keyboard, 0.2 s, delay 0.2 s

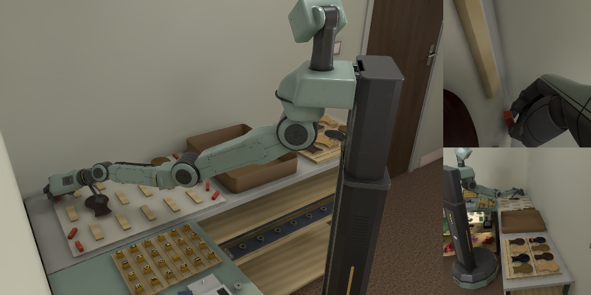R -675 849 1284, -54 63 55, -82 -25 -52, 3, tips 18 45 148, 31 70 151, 8 64 148, -13 49 71. Base. Camera 879, -1 45 89, 100 2 0

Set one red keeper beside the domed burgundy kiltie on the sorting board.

> d17 r11 s1 e1 x3 thumb 1 -4 2 index 0 2 1 middle 0 1 1 ring 0 1 -1
